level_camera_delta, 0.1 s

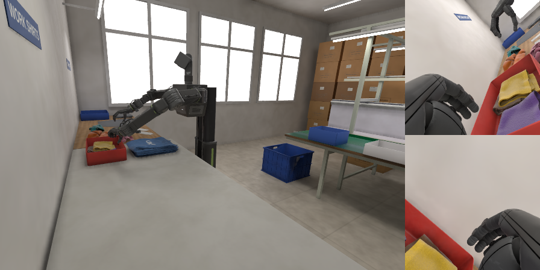R -648 282 1519, -32 93 -19, -81 -37 -46, 44, tips 12 11 104, 18 68 105, 3 68 105, -11 68 102, -23 70 92. L -525 331 1177, -41 84 35, 64 54 -54, 39, tips 12 -13 104, 18 -65 105, 3 -65 105, -11 -66 102, -23 -67 92. Base. Camera 514, 1 24 97, 100 -3 0

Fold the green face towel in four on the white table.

R500500500500500500501t500500500i500501500m500500500r500500500 L500500500500500500501t500500500i500500500m500500500r500500500l500500500 B500516500
